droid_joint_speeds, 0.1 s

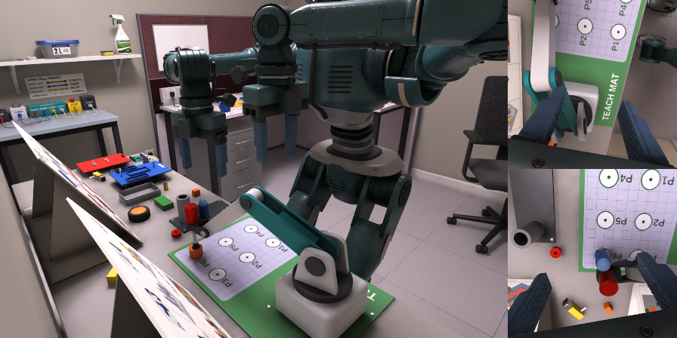R joints 89 19 -86 89 -90 94 -126, 471 -36 197, 0 1 -100, -27 96 1, 90. L joints 108 39 -97 109 -75 90 -25, 419 136 260, 1 0 -100, -100 7 -1, 56. Torso joints 391. Base. Camera 803 519 452, -60 -70 -38, -75 66 -3

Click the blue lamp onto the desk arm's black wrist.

[0.04, 0.06, 0.03, 0.10, 0.04, 0.04, 0.04, 0.18, 0.00, 0.00, 0.00, 0.01, 0.00, 0.00, 0.00, 0.49, 0.000, 0.000, 0.000, 0.00]
